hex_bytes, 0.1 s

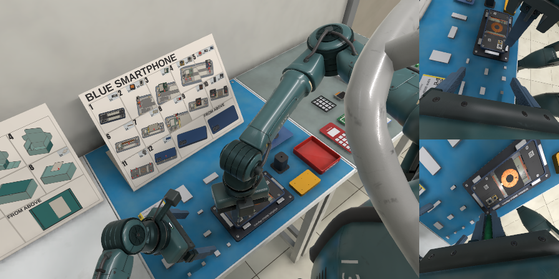R 27 642 333, 0 100 0, 97 0 25, 12. L -75 659 301, 52 76 38, 59 0 -81, 100. Base. Camera 1525, -5 75 66, 100 7 0

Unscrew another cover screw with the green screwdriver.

80380780180180755BFFF800800800800800800174800800800
